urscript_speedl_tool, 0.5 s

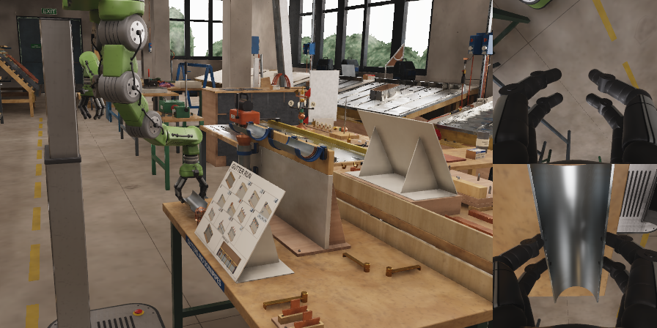R -218 578 1880, 0 100 0, -92 0 -39, 67, tips 18 -43 147, 18 41 147, -18 41 147, -18 -42 147. L -724 295 2250, 0 100 0, -97 0 23, 33, tips 19 24 146, 18 -25 147, -18 -24 147, -18 24 147. Base. Camera 647, 0 22 97, 100 -2 0

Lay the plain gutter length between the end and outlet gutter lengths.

speedl(in_tool([0.019, -0.020, -0.089, 0.01, -0.01, 0.05]), a=5) # right
rq_move(148) # right
set_thumb([0.000, -0.012, 0.003]) # right
set_index([0.000, 0.014, 0.004]) # right
set_middle([0.000, 0.014, 0.006]) # right
set_ring([0.000, -0.015, 0.006]) # right
speedl(in_tool([0.000, 0.000, 0.000, 0.00, 0.00, 0.00]), a=5) # left
rq_move(188) # left
set_thumb([0.000, 0.000, 0.000]) # left
set_index([0.000, 0.000, 0.000]) # left
set_middle([0.000, 0.000, 0.000]) # left
set_ring([0.000, 0.000, 0.000]) # left
set_base([0.000, 0.000, 0.000])
